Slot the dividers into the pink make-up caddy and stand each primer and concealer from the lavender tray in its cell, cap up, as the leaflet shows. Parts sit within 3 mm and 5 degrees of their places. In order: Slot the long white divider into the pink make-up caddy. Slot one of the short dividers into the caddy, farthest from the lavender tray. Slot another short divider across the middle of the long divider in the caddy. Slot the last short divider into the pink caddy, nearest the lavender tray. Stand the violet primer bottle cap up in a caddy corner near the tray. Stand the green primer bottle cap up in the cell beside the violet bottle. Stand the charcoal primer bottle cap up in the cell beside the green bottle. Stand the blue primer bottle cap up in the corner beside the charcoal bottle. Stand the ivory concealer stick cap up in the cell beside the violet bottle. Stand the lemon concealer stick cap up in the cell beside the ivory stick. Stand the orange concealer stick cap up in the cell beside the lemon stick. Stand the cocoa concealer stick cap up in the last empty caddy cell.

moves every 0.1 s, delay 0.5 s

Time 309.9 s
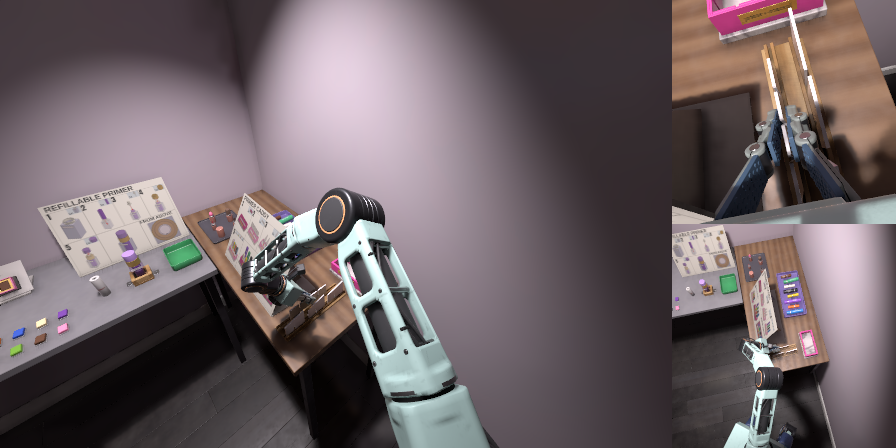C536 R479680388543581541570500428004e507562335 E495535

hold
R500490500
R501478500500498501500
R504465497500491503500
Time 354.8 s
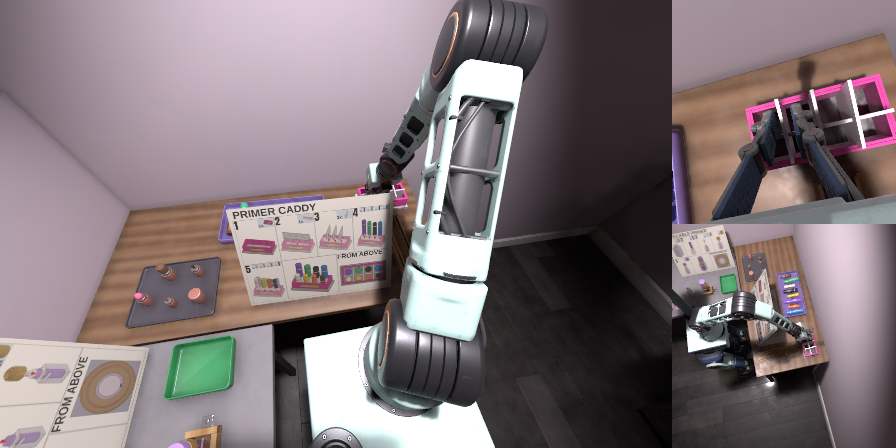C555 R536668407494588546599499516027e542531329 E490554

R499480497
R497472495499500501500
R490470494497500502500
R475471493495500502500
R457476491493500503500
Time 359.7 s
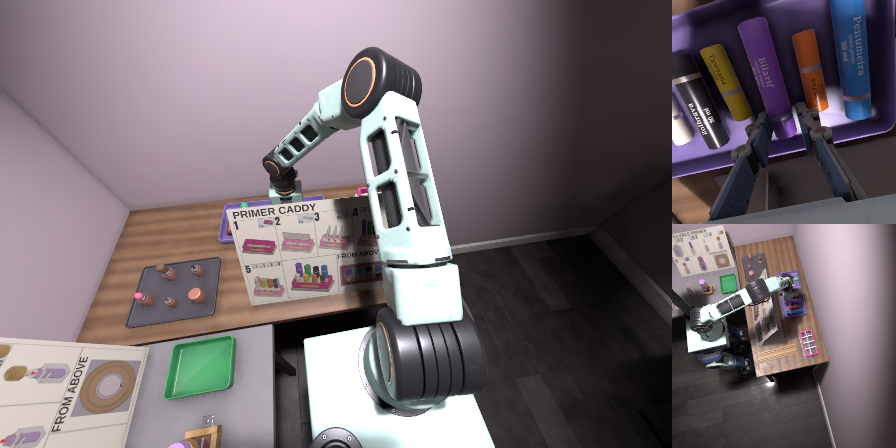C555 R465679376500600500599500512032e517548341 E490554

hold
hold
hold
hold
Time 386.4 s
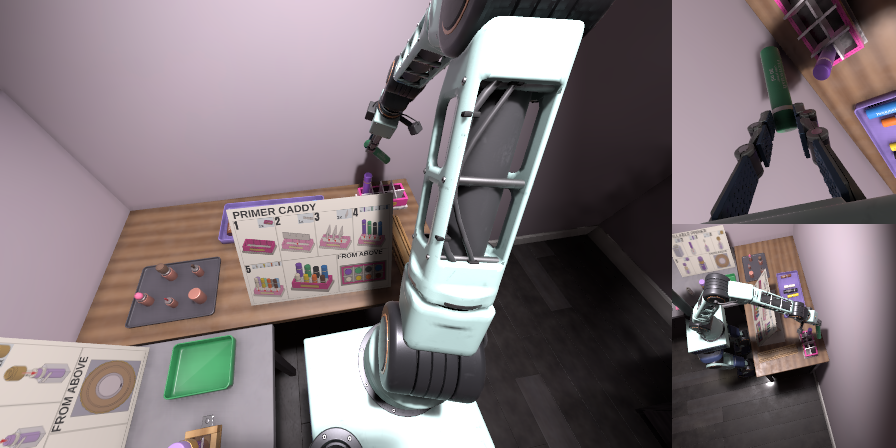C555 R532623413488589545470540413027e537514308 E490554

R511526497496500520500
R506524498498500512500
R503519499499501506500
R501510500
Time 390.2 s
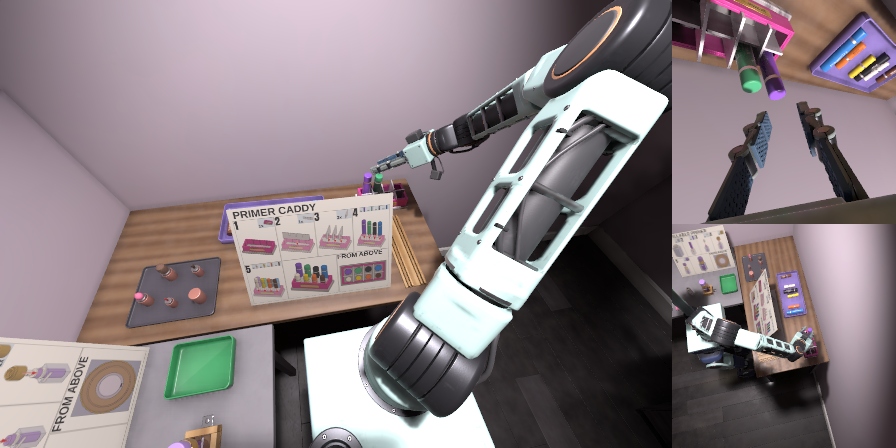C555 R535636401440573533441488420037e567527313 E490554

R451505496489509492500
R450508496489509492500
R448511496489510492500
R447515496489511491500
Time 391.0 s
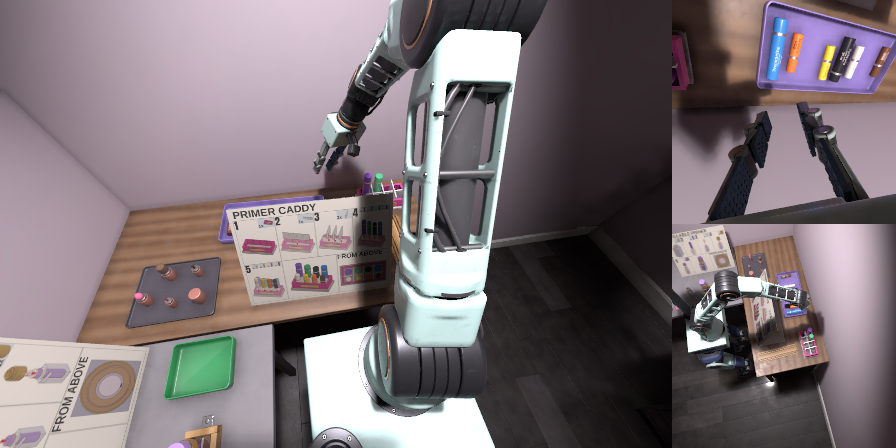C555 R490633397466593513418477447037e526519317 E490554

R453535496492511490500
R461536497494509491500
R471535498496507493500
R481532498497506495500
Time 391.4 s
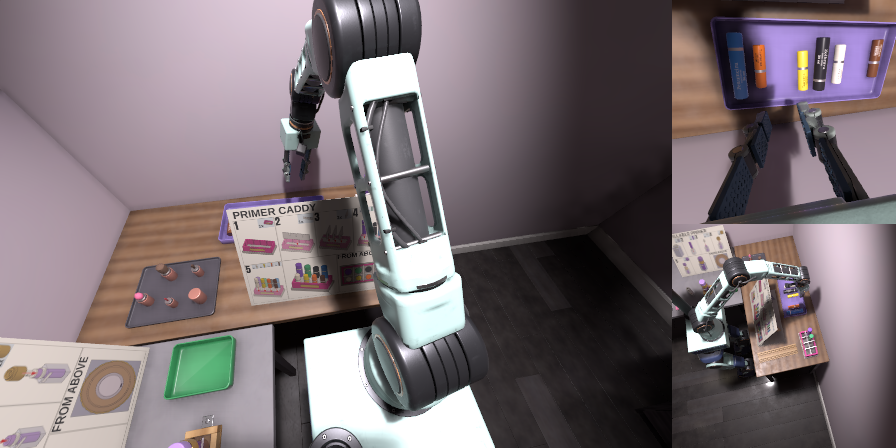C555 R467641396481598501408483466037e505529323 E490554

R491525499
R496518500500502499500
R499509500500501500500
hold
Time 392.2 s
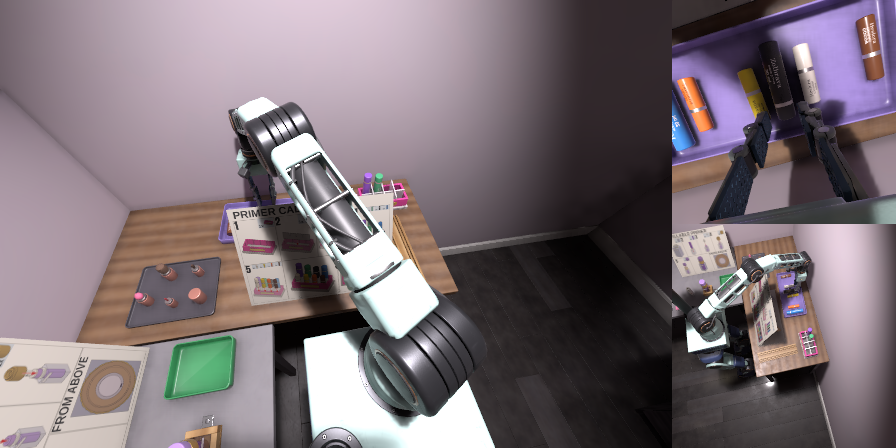C555 R441667394502599488401501489037e479564332 E490554

R516507486500496500500
R520507483500496500500
R519508483500496500500
R514510488500497500500
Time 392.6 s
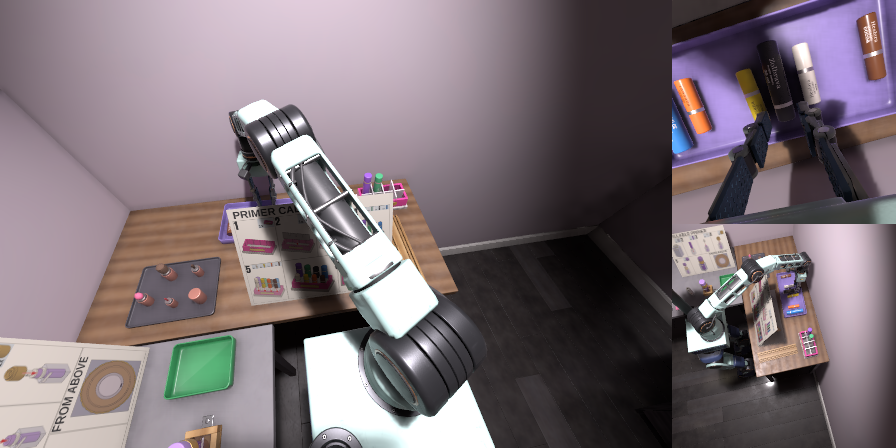C555 R441668394502599488401500489037e479564332 E490554

R509511492500498500500
R504508496
R501505499e496503499
R502502500
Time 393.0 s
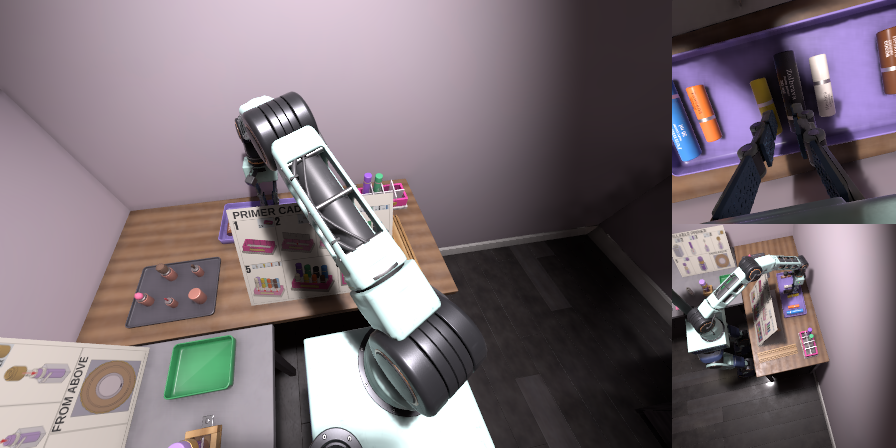C555 R446670389502599488401500485015e481557331 E490554

R504502501
R506502501
R508502501
R508501501
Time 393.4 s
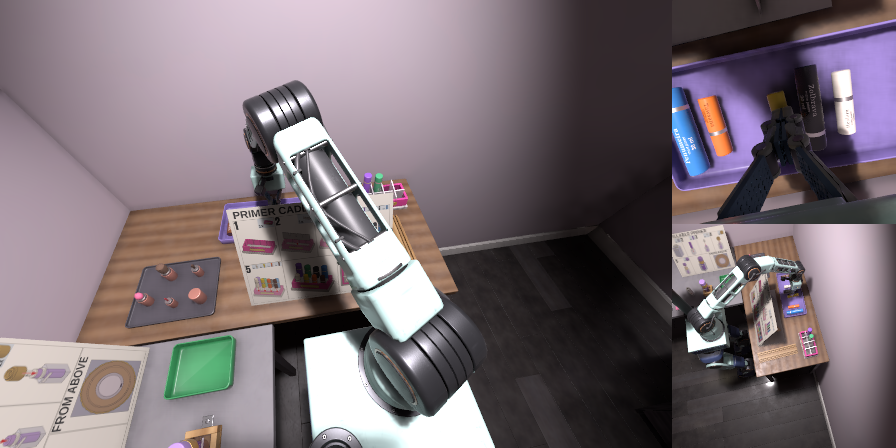C555 R451674385502599488402500481000e482554330 E490554

R507501501
R505501501
R503501501
hold
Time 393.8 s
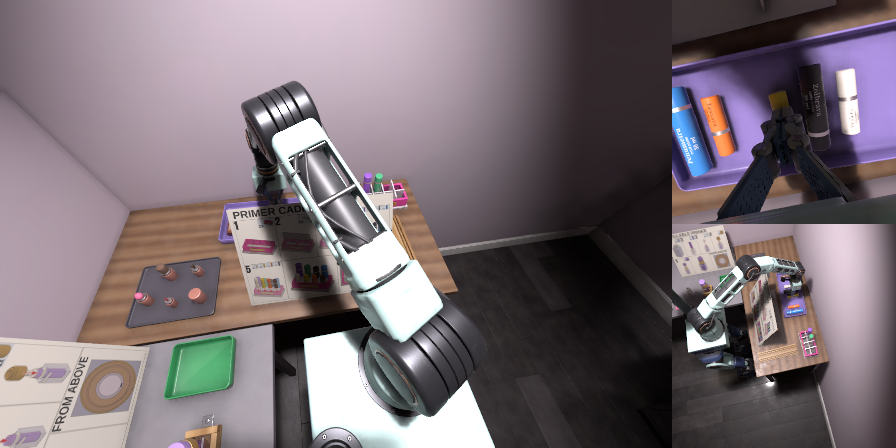C555 R452674386502599488402500481000e481554330 E490554

hold
R500500500
R500497500
R500494500
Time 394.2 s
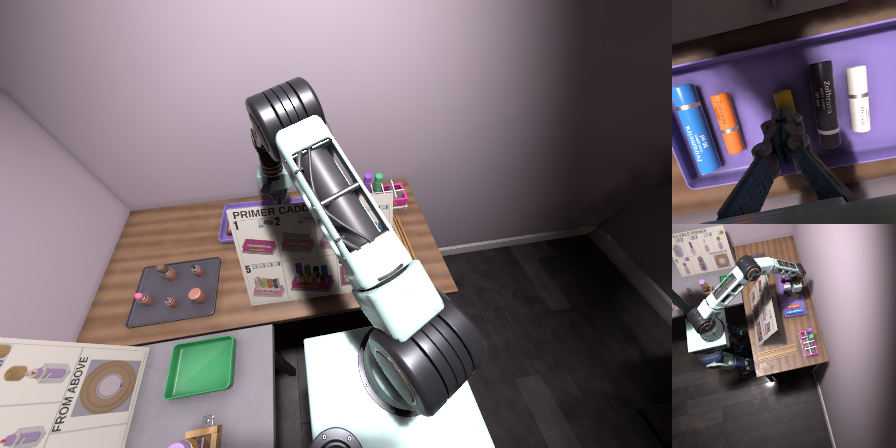C555 R455674386502599488402500481000e483553330 E490554

R500492500
R500495500
hold
hold
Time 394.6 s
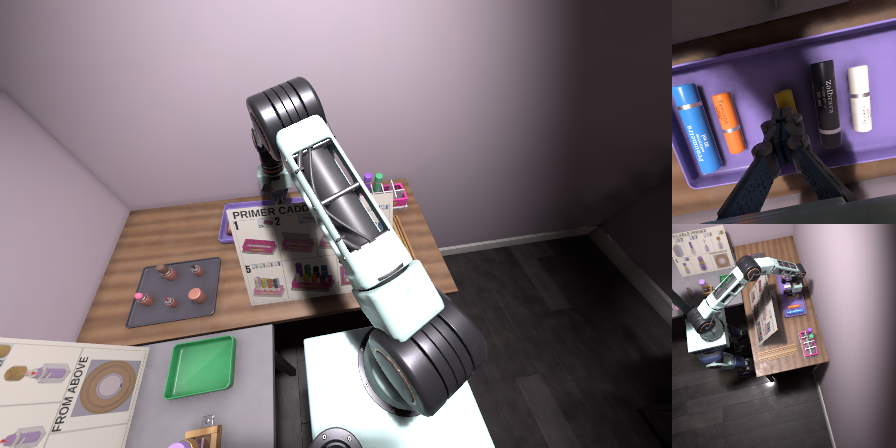C555 R456674386502599488402500481000e483553330 E490554

R498494501500500500532
R495489503500501500500
R488491506500502500500
R482497508500503500500
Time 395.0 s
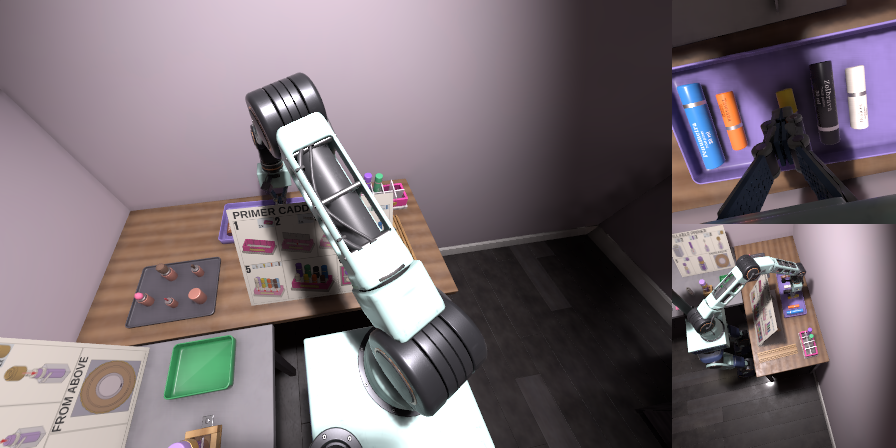C555 R456672386502599488402500481000e484552330 E490554

R479500509500503500500
R479500510500503500500
R479500510500503500500
R481500509500503500500
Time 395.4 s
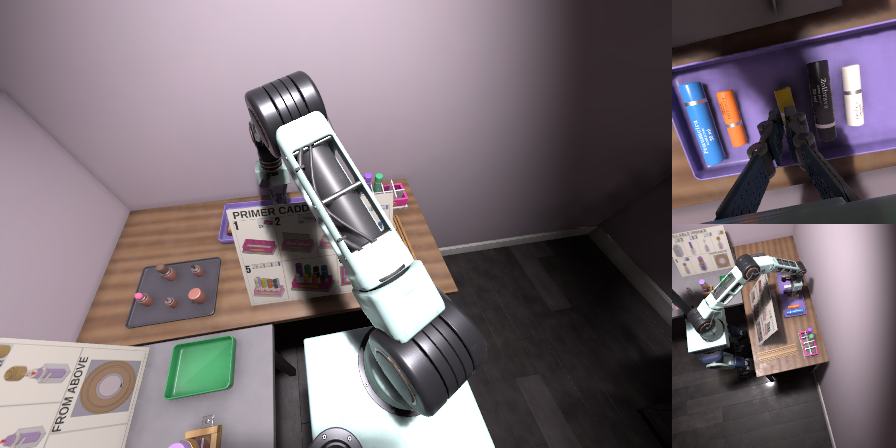C555 R455669387502599488402500482012e483551329 E490554

R489500505
R496500502
hold
hold
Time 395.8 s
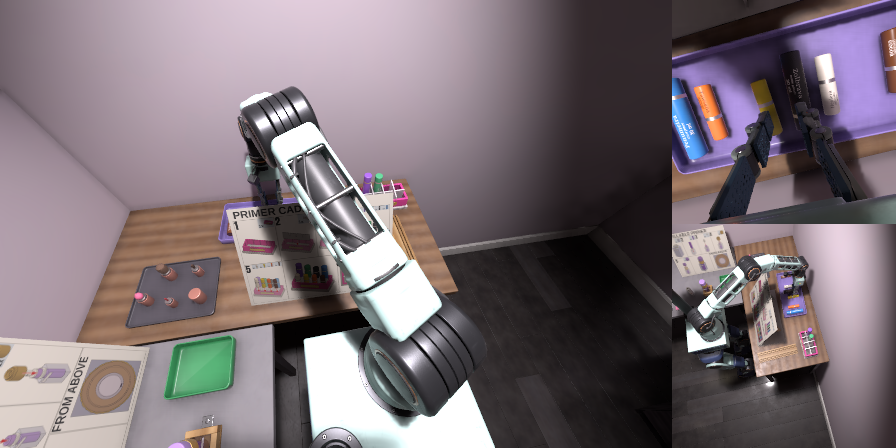C555 R446668391502599488401500486032e480558331 E490554

R501510500
R501520501
R501525500
R500521500
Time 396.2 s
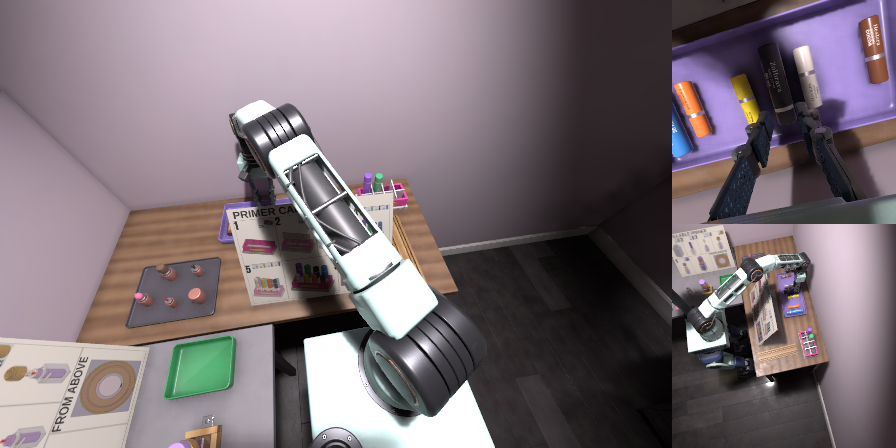C555 R441668393502599488401500489032e478563332 E490554

R500512499
R500504500
hold
hold
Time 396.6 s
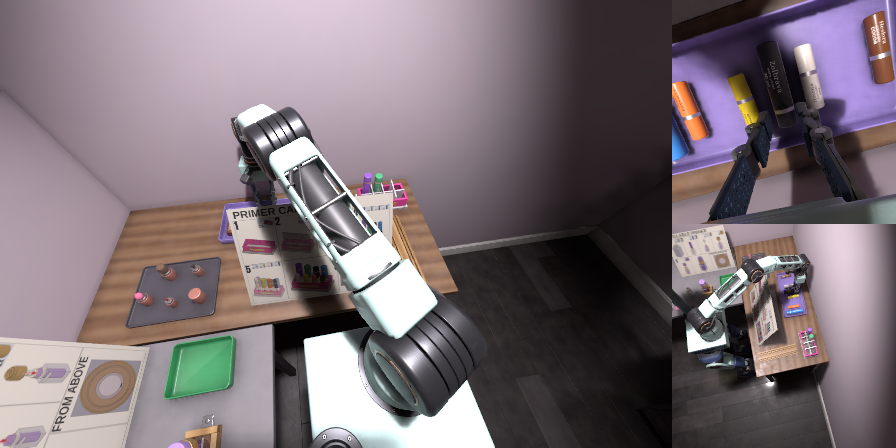C555 R441673393502599488401500489032e478566332 E490554

R500500500500500500468
hold
hold
hold
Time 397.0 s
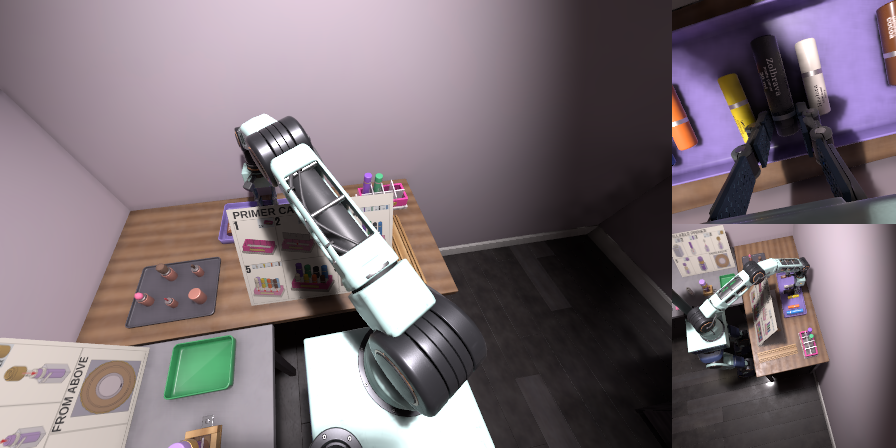C555 R441679393502599488401500489032e478570333 E490554

hold
hold
hold
hold
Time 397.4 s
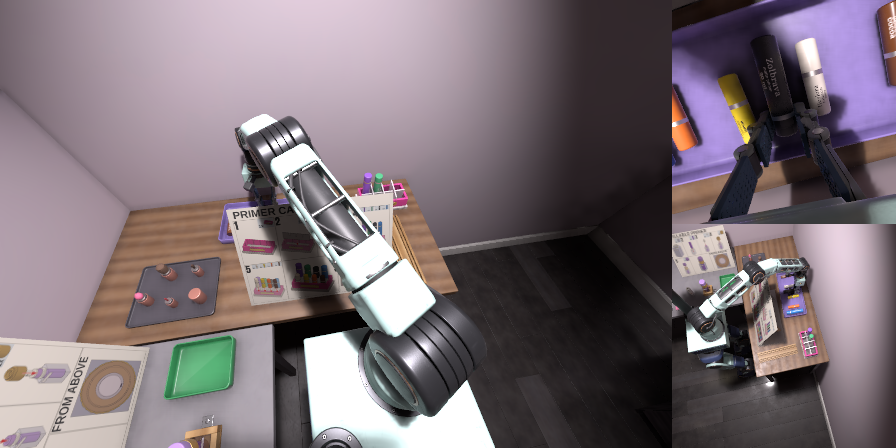C555 R441679393501599488401500489027e478570333 E490554

R500489500
R500477500
R501462499
R504454498
R508447496
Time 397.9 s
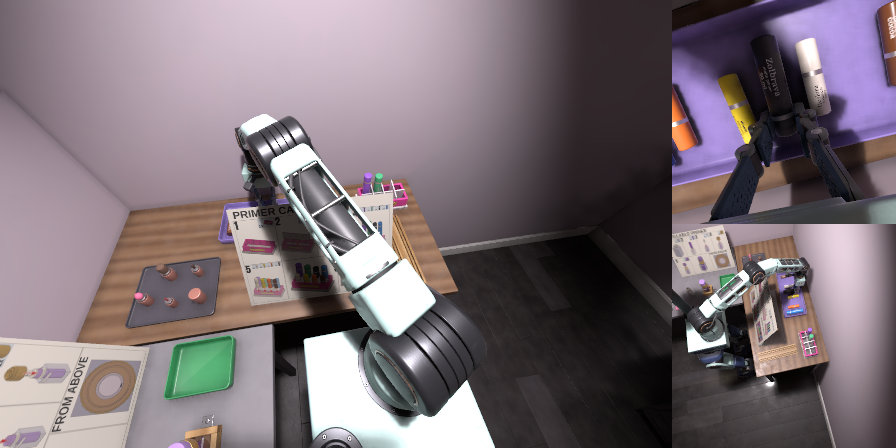C555 R441679393501599488401500489026e478570333 E490554

R513445493
R517443491
R521444490
R524446489
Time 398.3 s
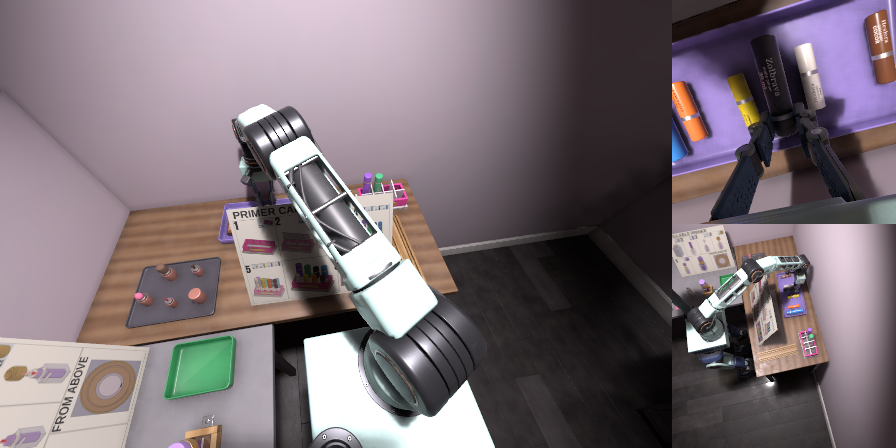C555 R441669393501599488401500489026e479563332 E490554

R527448488499499499500
R530449488
R532451488
R534453488
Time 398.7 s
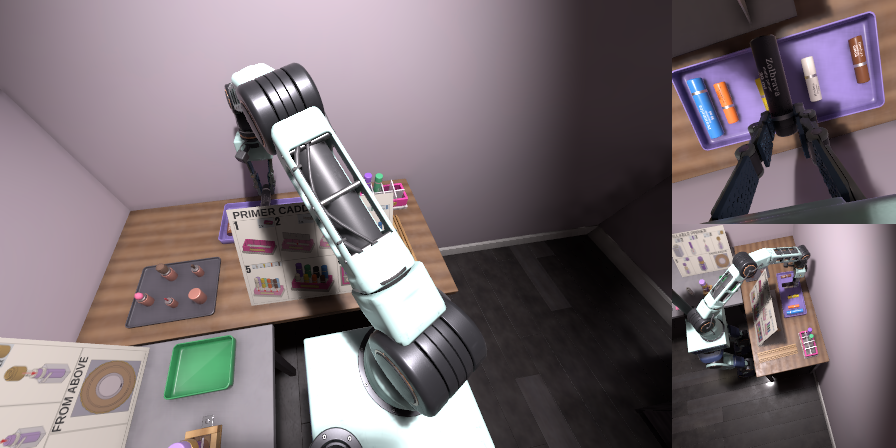C555 R446646390501599489401500489026e484545325 E490554

R536454488499499498500
R539456489499496497500
R542459491499494496500
R546463494499492495500
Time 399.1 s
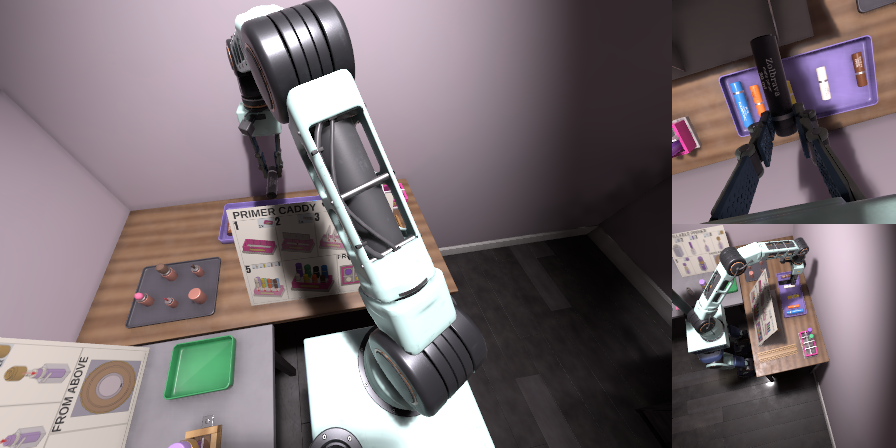C555 R458622385501599489401500488026e492529317 E490554

R550466498499490495500
R553473503500488497500
R555480508501486499500e515492492
R556490513503484502500
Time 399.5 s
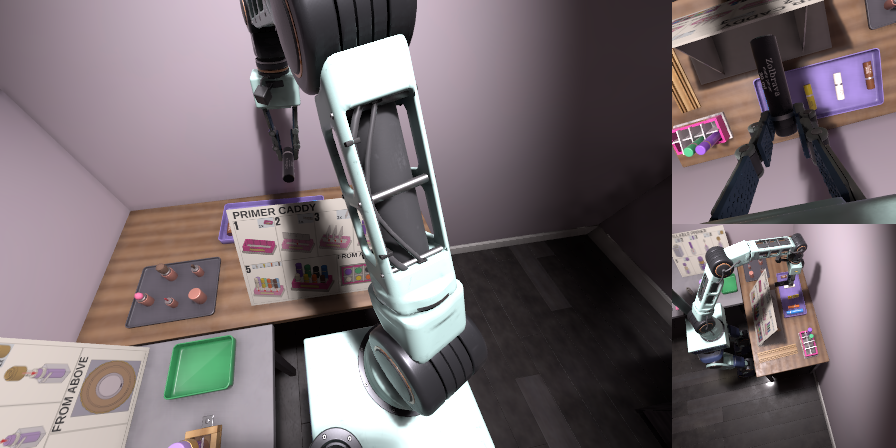C555 R473602379503599488401501486026e502517307 E490554

R554500518505483505500
R551509522508484509500
R545515523510485513500
R537518522512487515500
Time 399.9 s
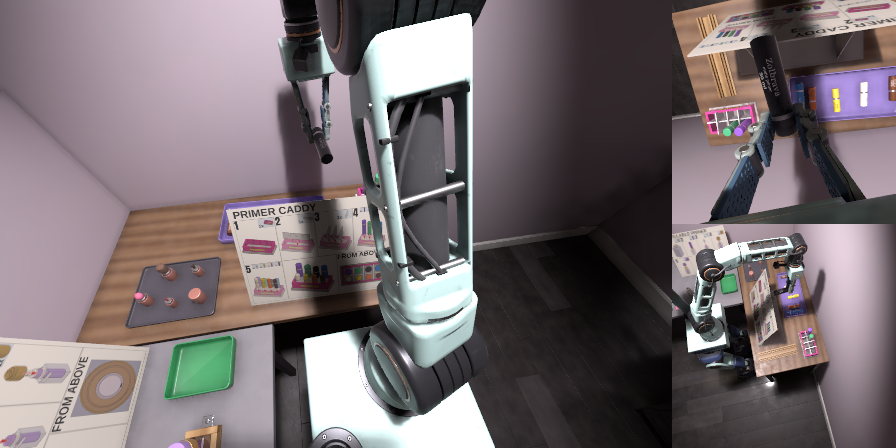C555 R495588378510599489404506471026e511511301 E490554

R531520520513489516500
R526520517514491517500
R522520514514493517500
R519520513514494517500
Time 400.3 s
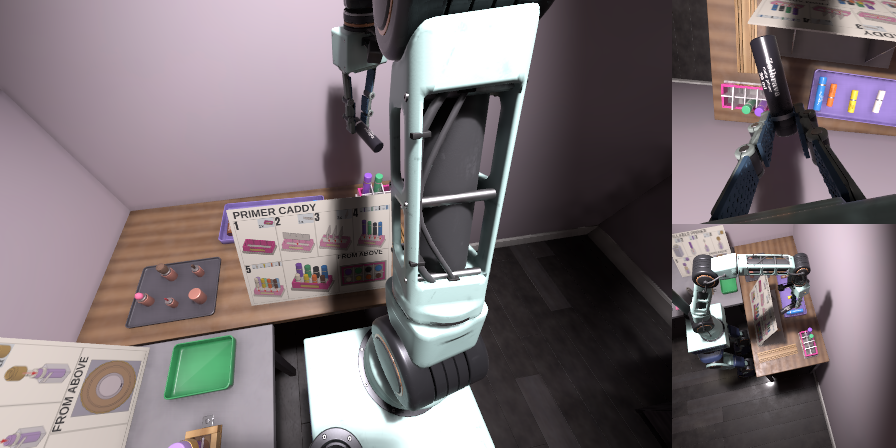C555 R518587385503600498414501449026e519509299 E490554

R516520512514494517500
R515521511514495517500
R515521510515496517500
R514523510515496518500
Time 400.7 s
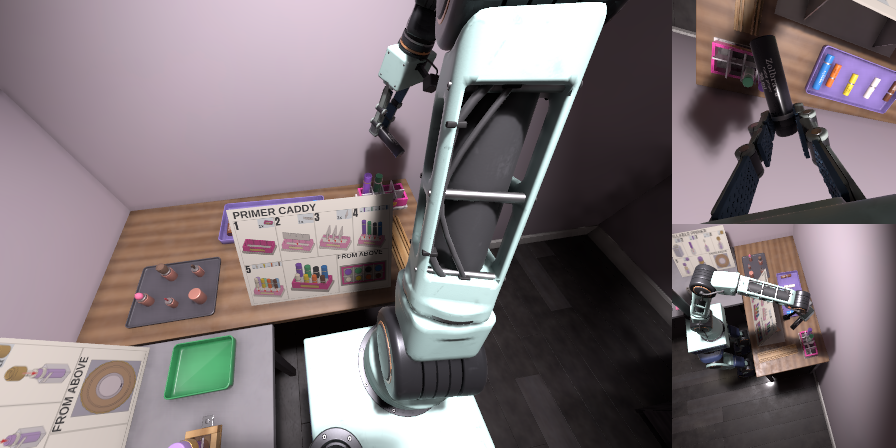C555 R532596393477596514425492434026e530509300 E490554

R514526511516495520500
R514531512518495521500
R515534512520496522500
R514539512520497522500
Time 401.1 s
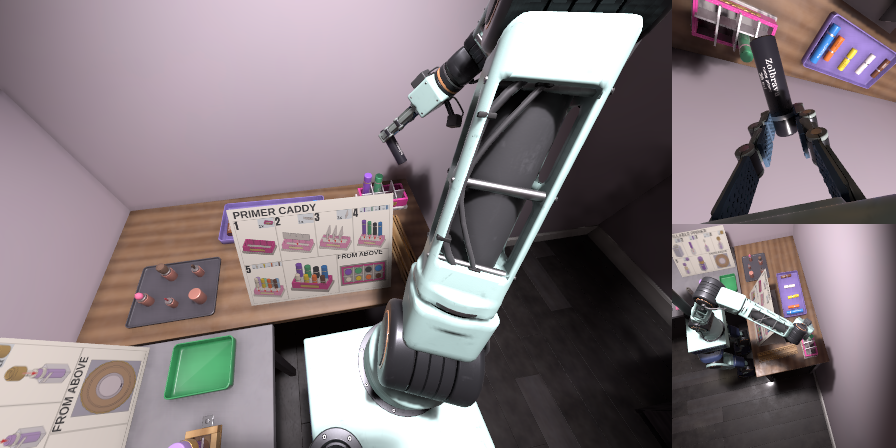C555 R540605398452582530434489425026e541512304 E490554

R512542511518498519500e548570526
R508539508514499515500e534564520
R504534505511500510500
R502526503506500505500
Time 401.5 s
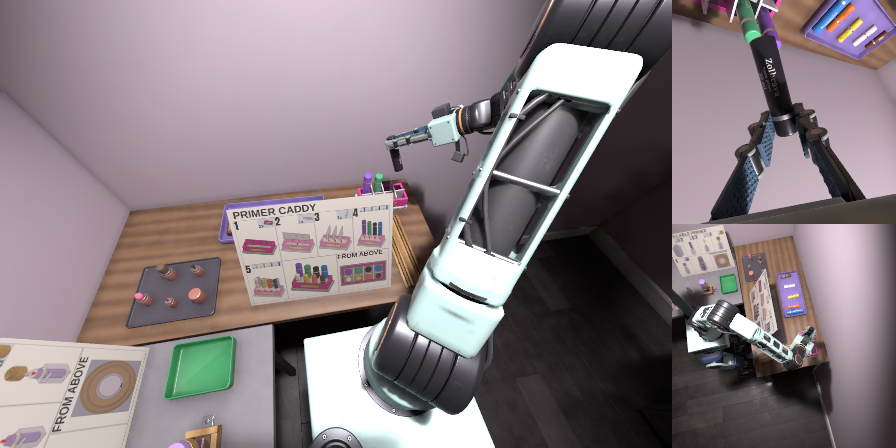C555 R546617403429556543444490418026e560524314 E490554

R501519501503500503500
R500510500
hold
hold
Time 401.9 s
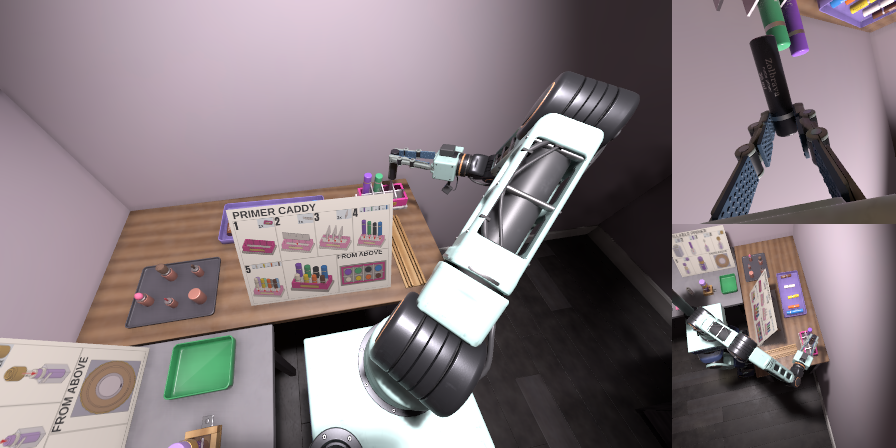C555 R551634407415520549449497414026e580553325 E490554

hold
R498506500
R497513500
R498518501
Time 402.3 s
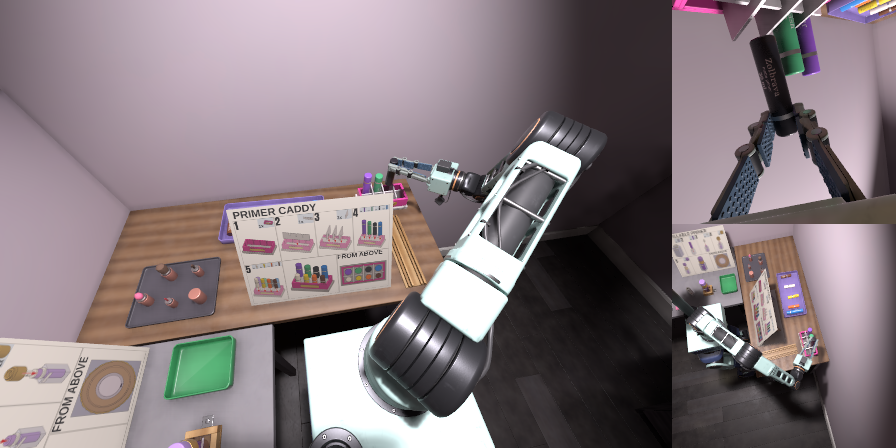C555 R552642408414512550449500414026e585565327 E490554

R500519501500500499500
R500520500
R500521499
R500521500
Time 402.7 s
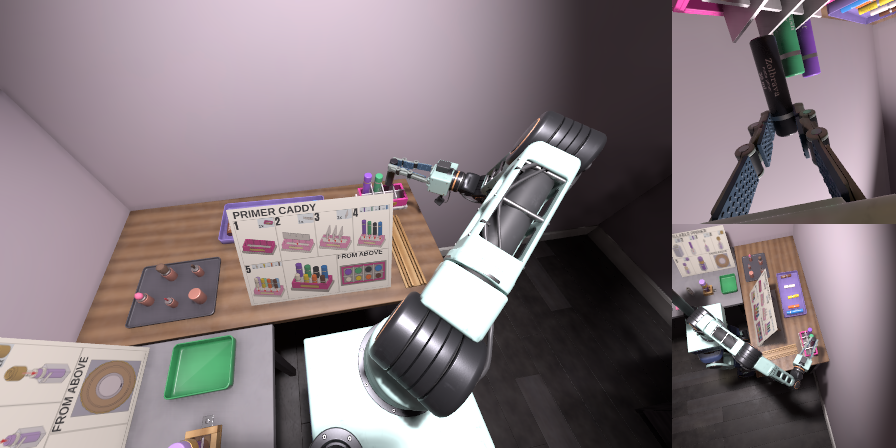C555 R552643408414513550449500414026e585565328 E490554

R500519500
R500513500
R500507500
hold
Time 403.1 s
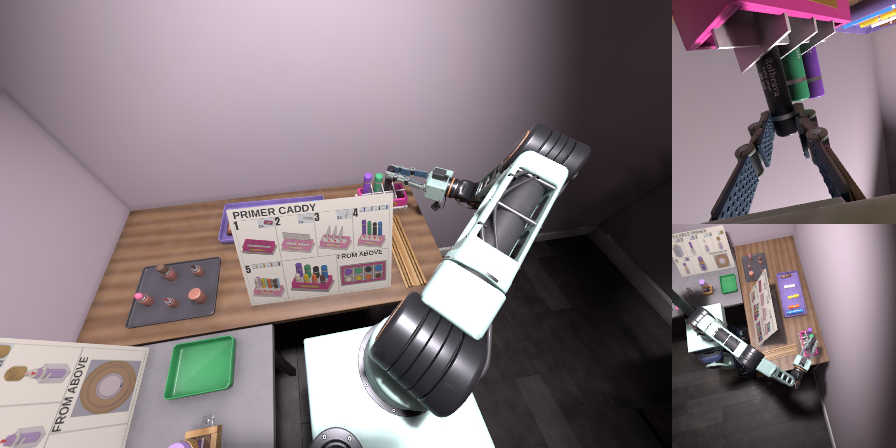C555 R551652408414513550450500414026e586572329 E490554

hold
R500501500500500500510
hold
hold
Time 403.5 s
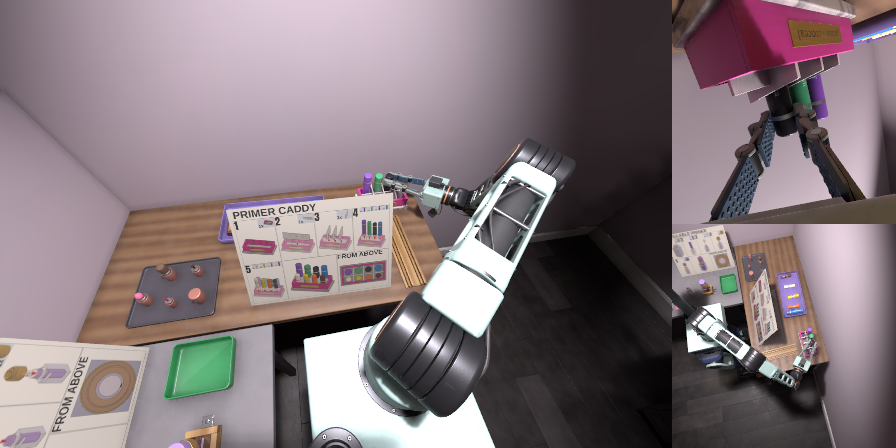C555 R551660408414513550450500414026e587579330 E490554

hold
hold
hold
R507492496
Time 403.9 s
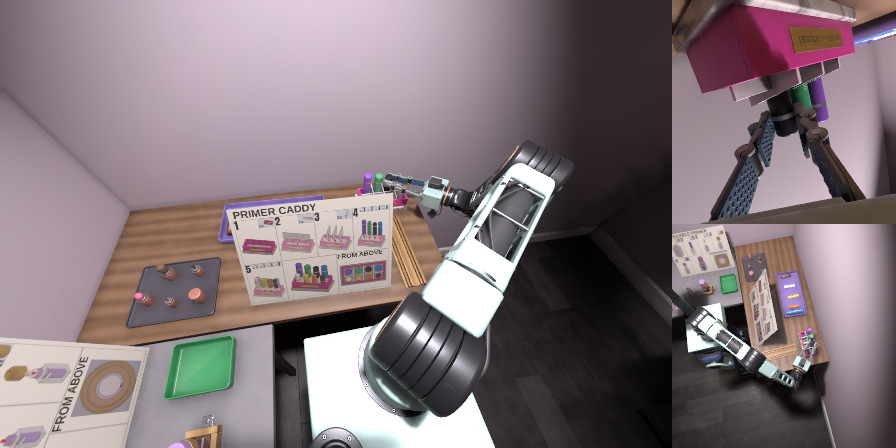C555 R551660408414513550450500414029e587579330 E490554

R514483492498500500500
R515470490491502502500
R511461490483503504500e492453492
R505458494476504505500
R500461498471506506500
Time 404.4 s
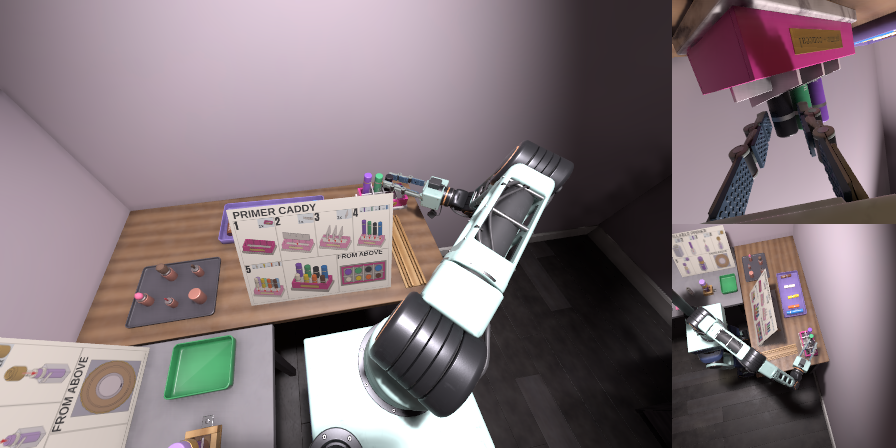C555 R551660408414513550450500414036e587579330 E490554

R496467501471507506500
R493471502471508506500
R492475502471510506500
R491479502473511506500
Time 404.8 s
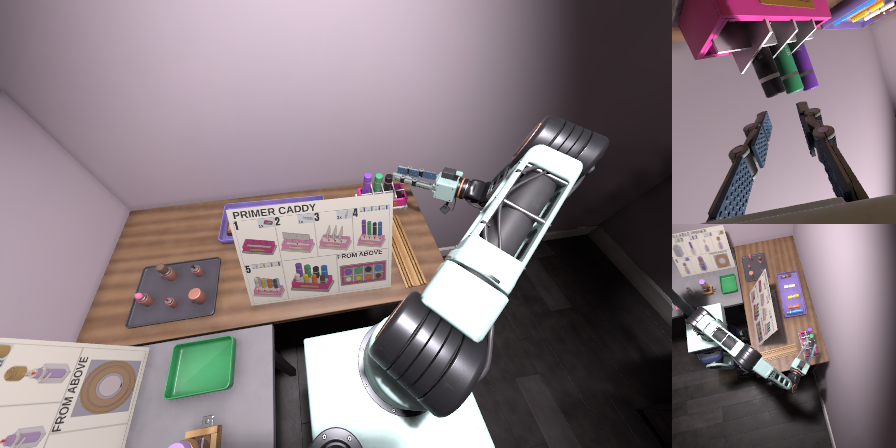C555 R557646404416519551446483417036e586566327 E490554

R490482503473512506500
R488483505473513506500
R487486505474513506500
R486489504475514505500
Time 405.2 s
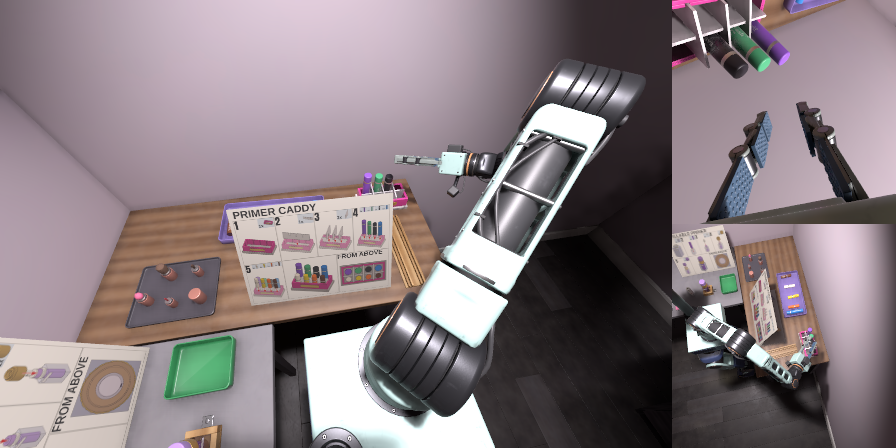C555 R556632404420535550440445442036e576545324 E490554

R485491504476515505500
R483491504476516505500
R483494504477517504500
R482496504477518504500
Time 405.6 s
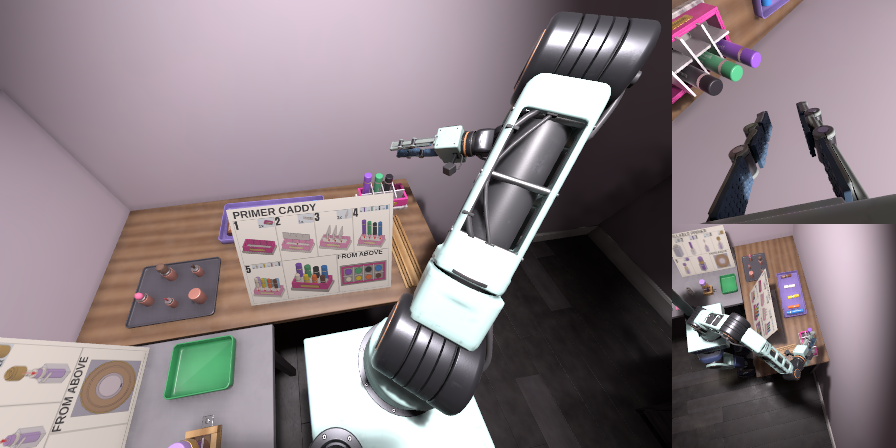C555 R551624406426548548438424481036e565533321 E490554

R480497503479518504500
R479498503479518503500
R478500501480518503500
R477502501481519503500
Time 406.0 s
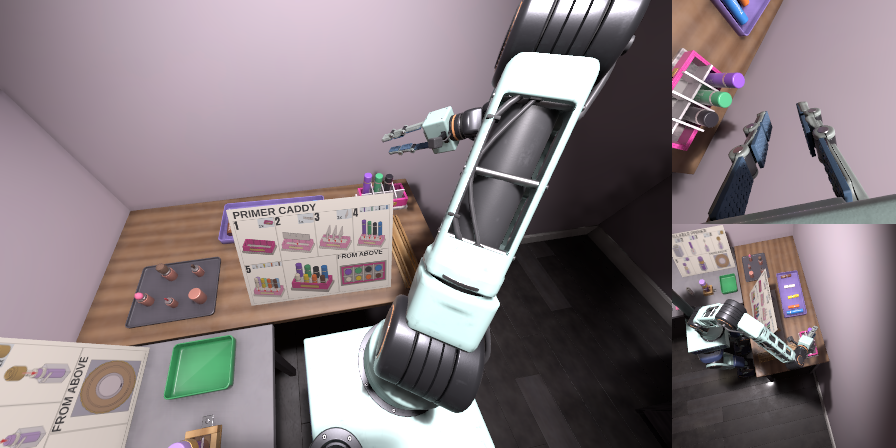C555 R544620408433560545445420524036e555525319 E490554

R476504499482520503500e473494497
R476504499483521502500
R474506497483521502500
R474508495483521502500
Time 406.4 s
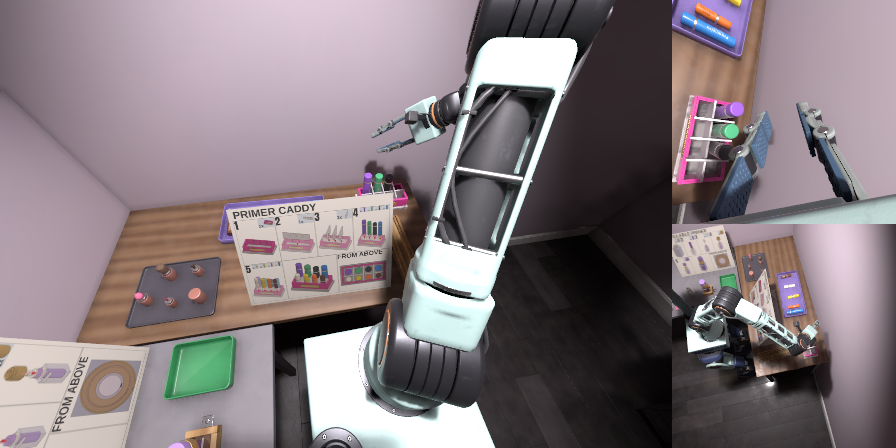C555 R536619409442570541461432562036e544521317 E490554

R475508494485520501500
R474509493485521501500
R474511492486522501500
R474513490486522500500
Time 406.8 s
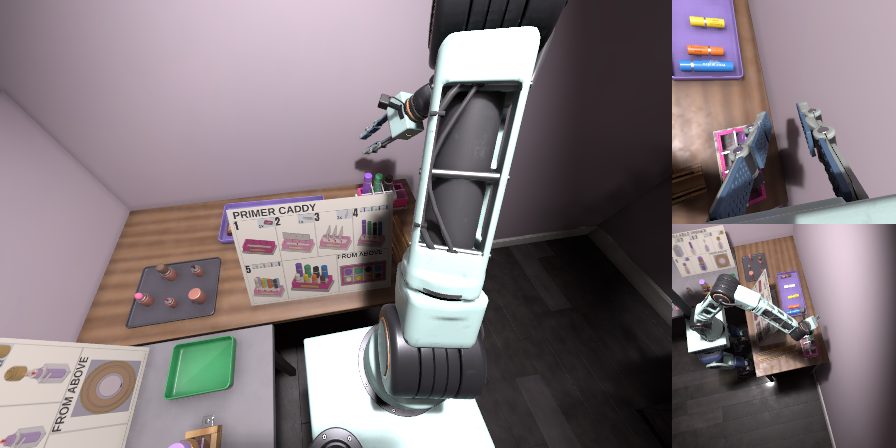C555 R525620409451579537487451586036e533518315 E490554

R474514487487522500500
R475516486488523500500
R476518484488524499500
R476520482489524499500
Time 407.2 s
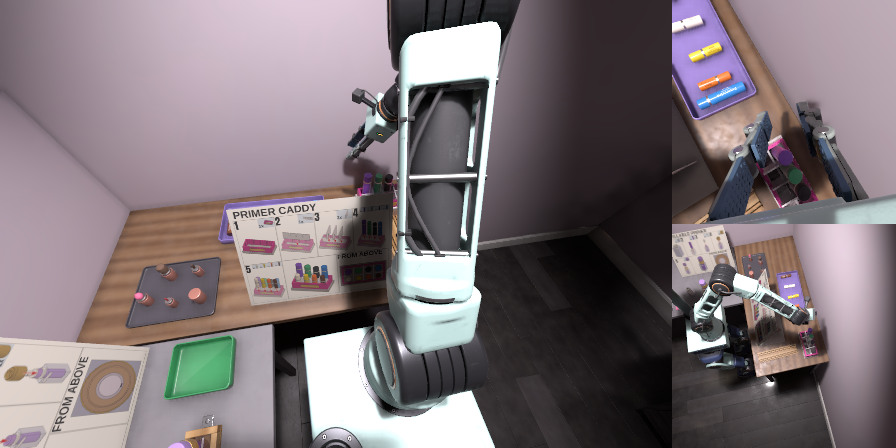C555 R514624406461586532517472595036e523517313 E490554

R477522480490524499500
R479525478490525498500
R480529476490527498500
R482533474491528497500
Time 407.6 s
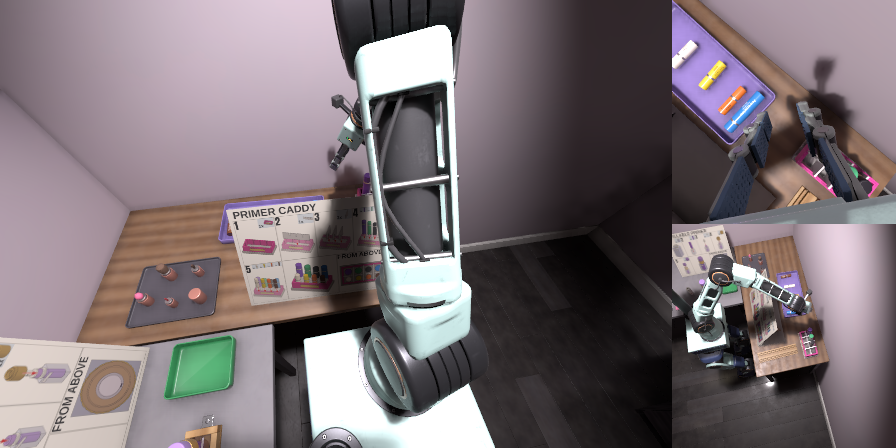C555 R503631401471592527549490587036e512517311 E490554

R485537471492528497500
R489540470493526497500
R493539478494522497500
R495535487496518497500
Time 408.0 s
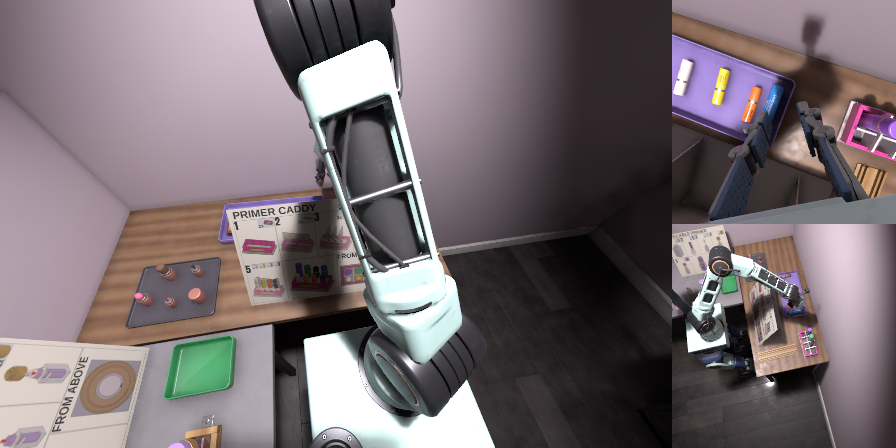C555 R493641392482596521578500563036e499520309 E490554

R497527495498511498500
R498519498499505499500
R500510500499502500500
hold
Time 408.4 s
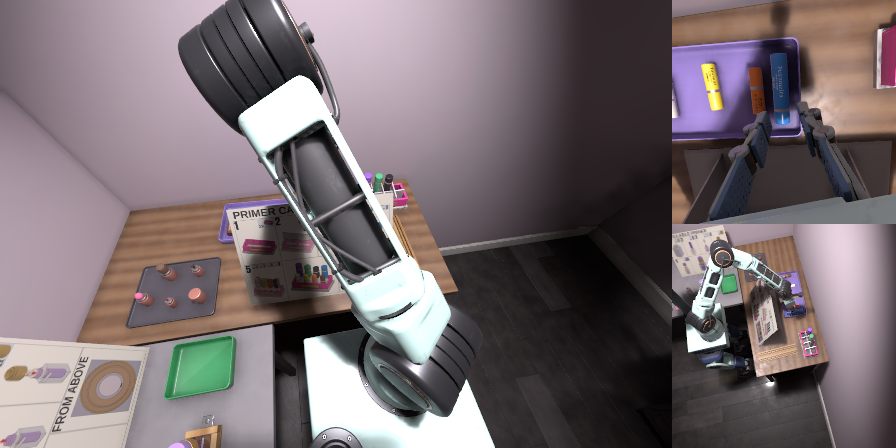C555 R487657380494599515596502527036e483527307 E490554

hold
hold
R498507499500500500496
R497513498
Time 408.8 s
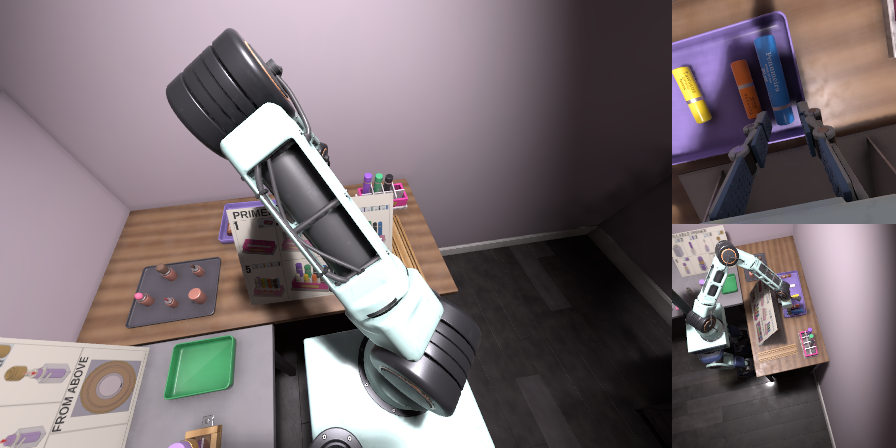C555 R486668378499599512599499512036e475535309 E490554

R498516499501501501500
R500515500
R501515500500500500500
R499514500
R500509500
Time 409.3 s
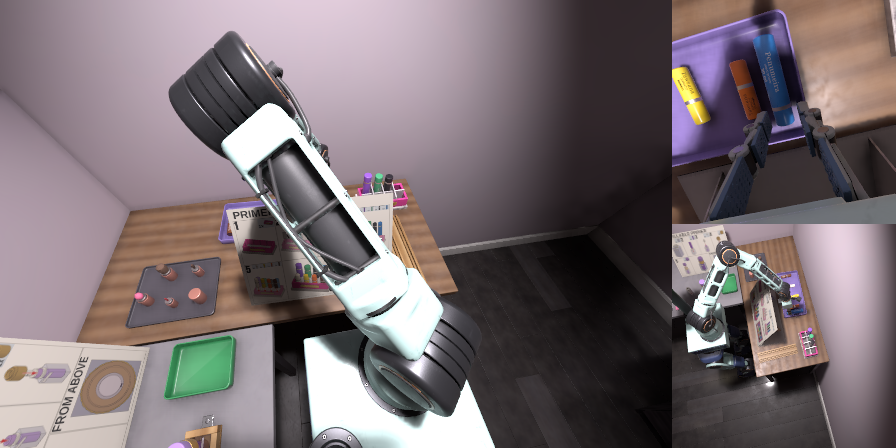C555 R486669378499599512599500512036e475536310 E490554

hold
hold
hold
R499500500500500500468
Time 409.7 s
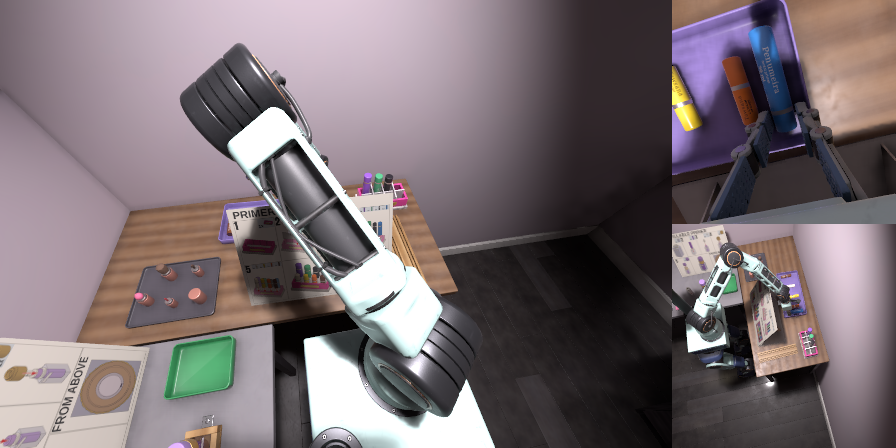C555 R485676377498599512599500511032e475540313 E490554

hold
hold
hold
hold
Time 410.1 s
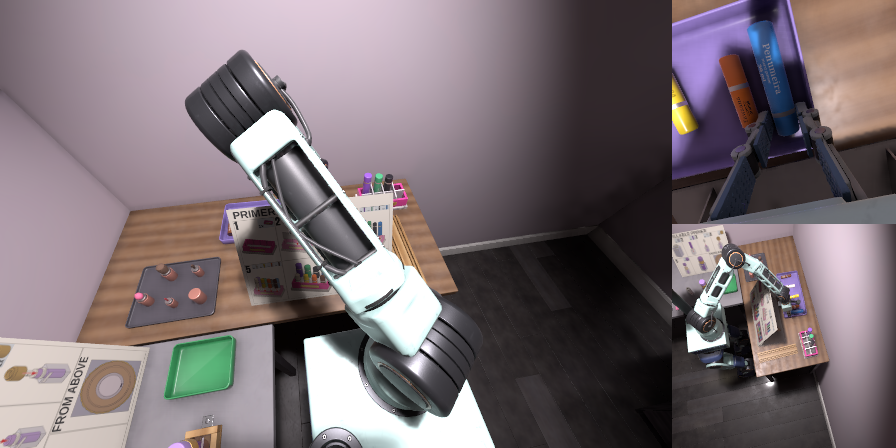C555 R485678377498599512599500512032e475541315 E490554

hold
hold
hold
R500489500
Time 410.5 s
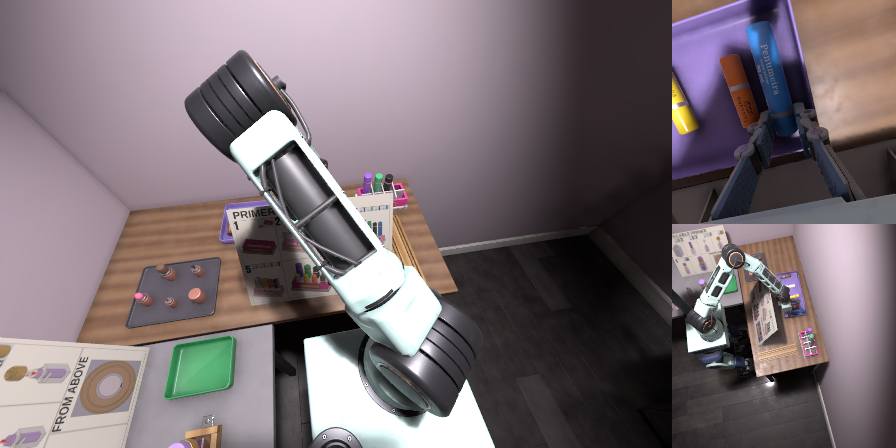C555 R485678377499599512599500512026e475541315 E490554

R500476500
R501462501500498500500
R501453501501496501500
R504446501502491501500
R506443502503486502500
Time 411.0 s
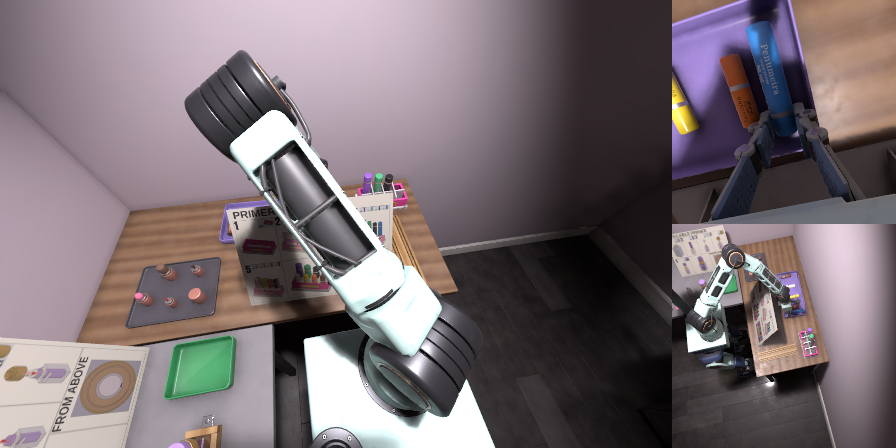C555 R485679377499599512599500512026e475541315 E490554

R511444505504479502500
R516448507506474503500
R518456508508473503500
R519463508509472502500
